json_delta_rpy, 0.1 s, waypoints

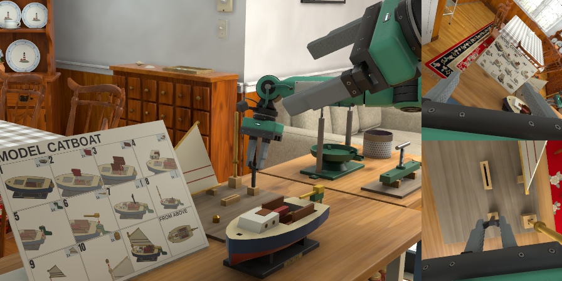R 622 -583 98, 15 27 -95, 87 -49 0, 25. L 466 317 450, 83 -36 -43, -17 -89 42, 110. Camera 450 995 527, 18 -96 -23, -98 -19 2

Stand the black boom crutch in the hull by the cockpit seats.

{"right": {"position": {"x": 0.3, "y": 3.3, "z": 27.8}, "rotation": {"roll": 0.0, "pitch": 0.0, "yaw": 0.8}, "grip": 0.00}, "left": {"position": {"x": -0.3, "y": 0.3, "z": 0.1}, "rotation": {"roll": -0.1, "pitch": 0.0, "yaw": 0.7}}}
